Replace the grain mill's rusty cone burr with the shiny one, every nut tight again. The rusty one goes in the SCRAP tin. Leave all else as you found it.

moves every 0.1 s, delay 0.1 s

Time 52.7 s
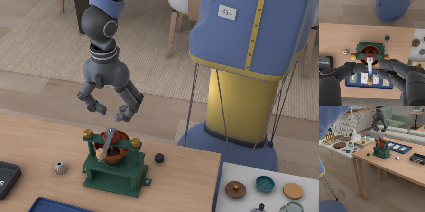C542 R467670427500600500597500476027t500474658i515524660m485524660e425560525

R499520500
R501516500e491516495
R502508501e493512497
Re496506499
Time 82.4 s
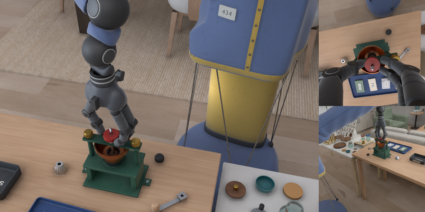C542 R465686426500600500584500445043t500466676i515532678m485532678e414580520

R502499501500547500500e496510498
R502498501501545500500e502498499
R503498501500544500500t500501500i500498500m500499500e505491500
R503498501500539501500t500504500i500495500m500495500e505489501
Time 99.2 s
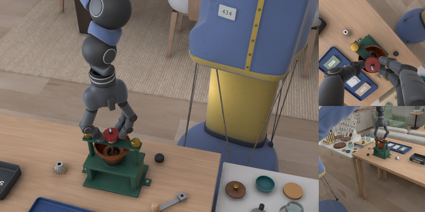C542 R465685426500600500579500561033t500471676i515527678m485527678e423565522

R502498500500451500500e509490499
R503498500500450500500
R503498500499450500500e509489500
R503498500500450500500
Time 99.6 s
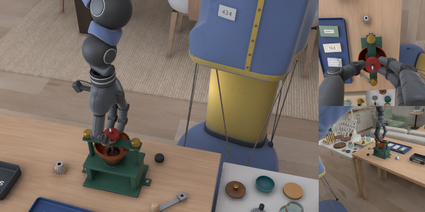C542 R466685426500600500527500596033t500471676i515527678m485527678e426561522

R503498501500450500500
R503498501500450499500e510489501
R503498501500450499500
R503497501499450500500
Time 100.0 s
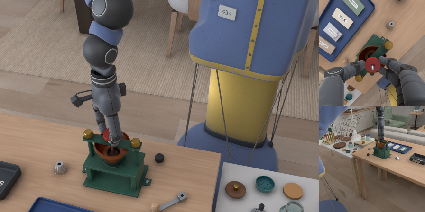C542 R466685426500600500454500589033t500472676i515527678m485528678e431556522

R502497502499450500500e511488501
R502498502500450500500
R502498502500450500500
R502498502500450500500e512488500
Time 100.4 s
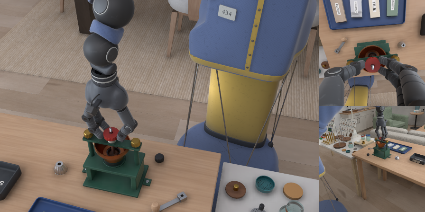C542 R466685426500600500405500533033t500472676i515527678m485528678e437550522

R501497502500453500500e509492500
R501497502500462500500e495505500
R501498501500474500500e484514500
R501498501500488499500e484514499
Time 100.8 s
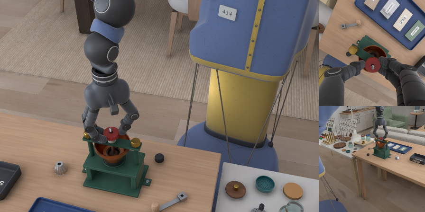C542 R466684426500600500408500462033t500472676i515527678m485528678e438548523

R501498501500497500500e489511499
hold
hold
hold
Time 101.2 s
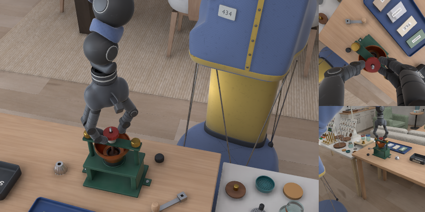C542 R466684427500600500410500456033t500472676i515527678m485528678e435550523

hold
hold
R502490500e493506501
R502481500e488509504
R502475501e488509506
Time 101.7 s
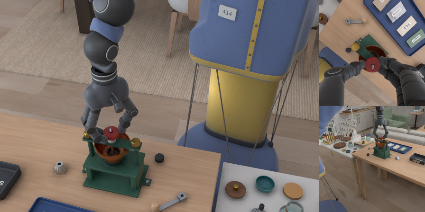C542 R467682426500600500410500456033t500472676i515527678m485528678e433552524

R502473501e490507505
R504479502500505500500e494504503
R507487502500512500500
R509493504501524500500
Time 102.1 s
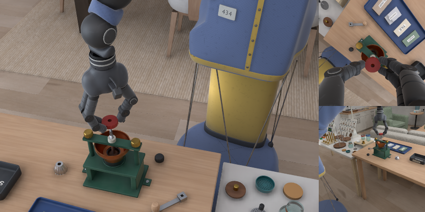C542 R467673427500600499409500459033t500472676i515527678m485528678e430553527

R511495505501535500500e499503498
R513498506500541500500e499502499
R515498507500543500500e496506498
R515499508500544500500e493510497
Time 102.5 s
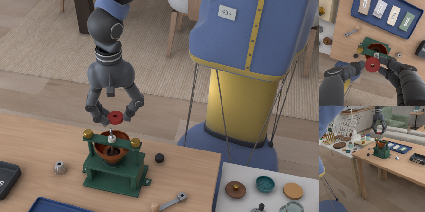C542 R472671429500600500401500513033t500472676i515527678m485528678e429554527

R514501507501544500500e492511496
R514502507500544500500e493511495
R514503507500544500500e493512495
R514503507500544500500e493512495
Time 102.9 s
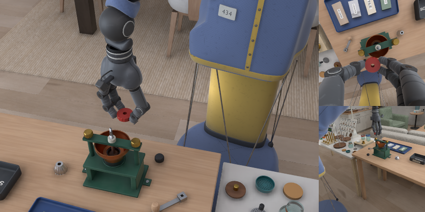C542 R477672432500600500424500565033t500472676i515527678m485528678e427557526

R514504506500544500500e493513494
R513505506501544500500e493513494
R512507506501544500500e494513494
R513507506500545500500e494513494
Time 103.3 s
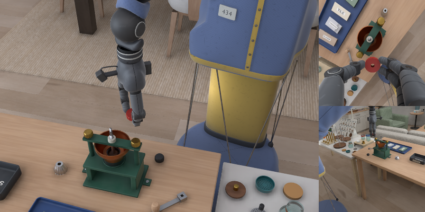C542 R483675435500600500489500599033t500472676i515527678m485528678e424562523

R513507507500545500500e493513494
R513507506500544500500e494513493
R512508506501544500500e495513493
R512508506501544500500e496512493
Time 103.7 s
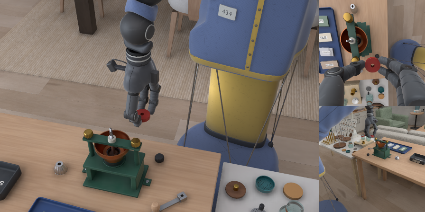C542 R487678437500600500546500589033t500472676i515527678m485528678e423566521

R513507506500544500500e496512493
R513507506500544500500e496512493
R512507506500545500500e496513493
R511508506500545500500e496513493
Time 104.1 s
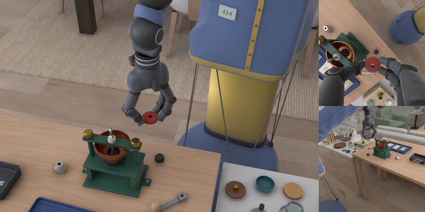C542 R492682439500600500591500542033t500472676i515527678m485528678e422570518

R511509506500545500500e496513493
R509508504500538500500e500507494
R507508503500528500500e504497498
R506513503500516500500e504497497
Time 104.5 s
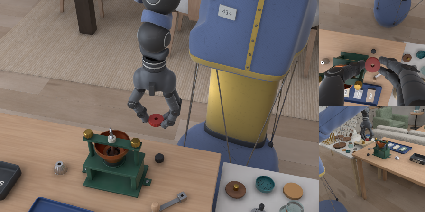C542 R496686441500600500598500479033t500472676i515527678m485528678e421574515

R505523503e500508493
R504531502e496518489
R502536501500500499500e494523488
R501538501e495524487
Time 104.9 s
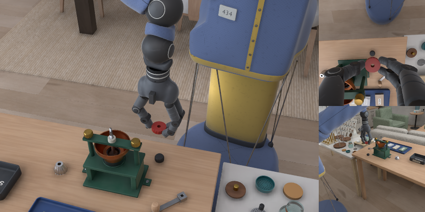C542 R498698442500600500594500466033t500472676i515527678m485528678e422578510

R501538501
R502536501
R501534501e493532488
R501528501e493529491
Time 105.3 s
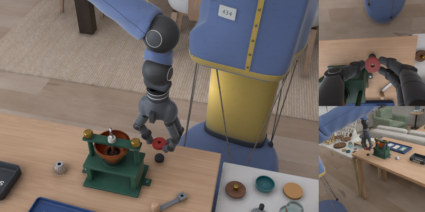C542 R498715442500600500594500465033t500472676i515527678m485528678e420589505

R501518500
R501510500t500513495i500490497
R502507501
R501506501
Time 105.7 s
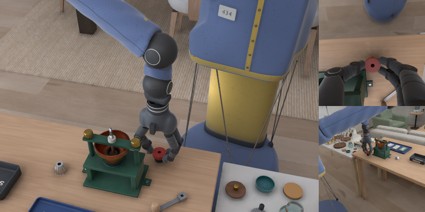C542 R498723442500600500594500465033t500472676i515527678m485528678e419595502

hold
R501499500
hold
hold
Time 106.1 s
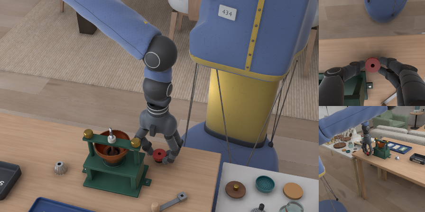C542 R498724442501600500594499465033t500472676i515527678m485528678e419595502

hold
Rt500507498i500495499m500495499
Rt500500499i500499500m500499500
Rt500499500i500502500m500502500
Rt500498500i500503500m500503500
Rt500498500i500503500m500503500
hold
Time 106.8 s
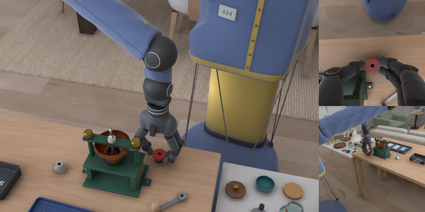C542 R498725442501600500594499465038t500469676i515529678m485530678e419595502

Ri500502500
Ri500502500m500501500
R501493501t500499501m500501500
R501483501
R501472500t500499501m500501500
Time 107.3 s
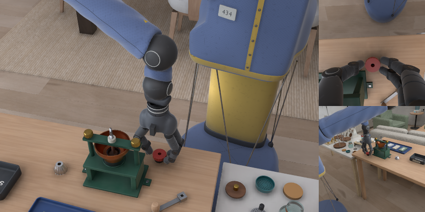C542 R498723442501600500594500465042t500467676i515532678m485532678e419595503

R501462500500500501500t500499500e502477511
R501456500e504473513
R502454501e503475515
R502454501e502477515
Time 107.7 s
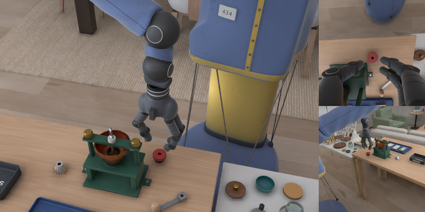C542 R498707442500600499594500465043t500466676i515532678m485532678e420585507

R501453500e503476515
R497457499501504500500t500504500i500495500m500495500e505472518
R489462497501511500500e507468521
R478466495500522500500t500504500i500495500m500495500e501477523
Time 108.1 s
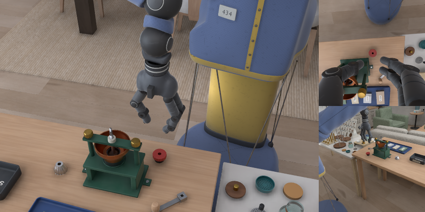C542 R495686442500600500591500459038t500469676i515529678m485529678e423570517

R467469492500534500500t500504500i500495500m500495500e492491523
R458474490500542500500t500504500i500495500m500495500e487502521
R453478489500545501500t500504500e487505518
R451484489501546501500i500497499e493496518
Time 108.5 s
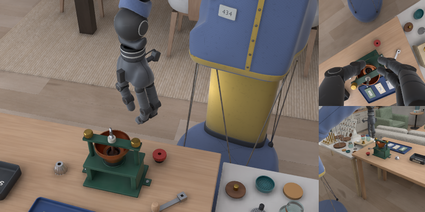C542 R478674437501600499553499415028t500473676i515524678m485524678e418568527

R450490489501546501500t500502500i500499500e503482518
R453495490500544501500t500503499i500497499m500497499e502487514
R457499490500540501500t500501500i500501500m500501500e495502508
R465505492500531501500m500501500e491512502
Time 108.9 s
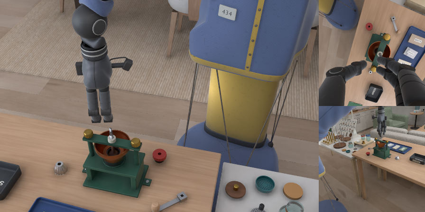C542 R457672433501600500490500401024t500476676i515522678m485522678e418564533

R477511495500520502500t500499501e491513499
R490517498499510502500e492513496
R498525499499503501500e492515495
R500528500e493516493
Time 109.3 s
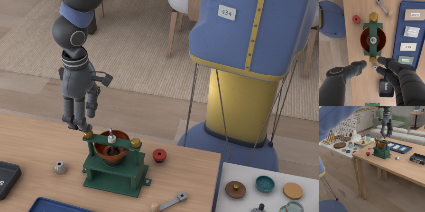C542 R450680431500600500471500404026t500475677i515524678m485524678e414569532

R500523501
R501514501t500505500i500496500m500496500
R502505501
Rt500506500i500496500m500496500
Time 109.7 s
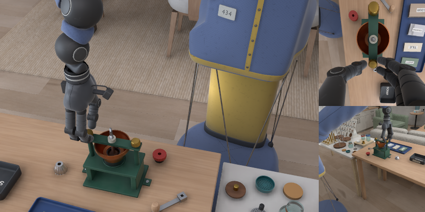C542 R449688431500600500471500404023t500477677i515522678m485522678e413573531

Rt500504500i500496500m500496500
Rt500502499i500499500m500499500
Rt500506497i500496498m500496498
Rt500510495i500493497m500493497
Rt500512495i500492497m500492497
Rt500511496
Rm500492498
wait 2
R501498500500489500500
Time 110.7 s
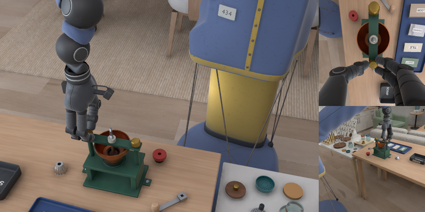C542 R450688431500600500471500404015t500481676i515519677m485519678e413573531

R500498500500476500500
R500498500500464500500e505493499
R500499500500456500500
R500499500500452500500e506491499
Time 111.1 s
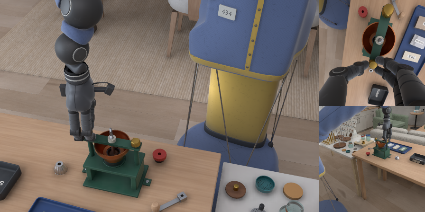C542 R449688431500600500511500401015t500481676i515518677m485518678e415570531

R500498500499452500500
R500498499499452500500e507491499
R500499499500452500500
R501499499500452501500e509490497
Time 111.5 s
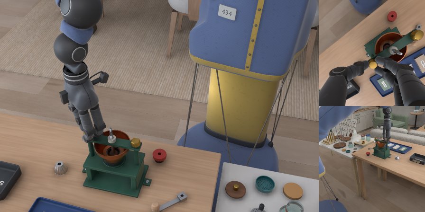C542 R449688431500600500568499427015t500481676i515518677m485518678e417567531

R501498499499452501500
R501498499500452500500e509490498
R501499499500452500500
R502499498500451500500e510489497
